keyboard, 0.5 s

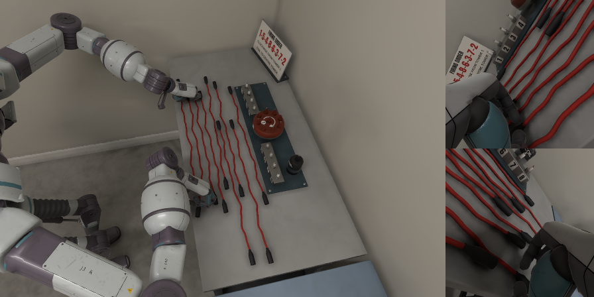R -97 1021 373, -3 91 -41, 100 -1 -9, 12, tips 24 35 133, 26 80 135, 9 55 93. L -175 1021 924, -8 91 40, -98 1 -20, 5, tips 24 -40 133, 26 -76 135, 9 -54 93. Base. Camera 1835, 0 85 53, 100 0 0

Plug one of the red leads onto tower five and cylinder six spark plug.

R> d1 f11 x2 thumb 0 4 0 index 1 -1 -1 middle -1 0 0 L> f10
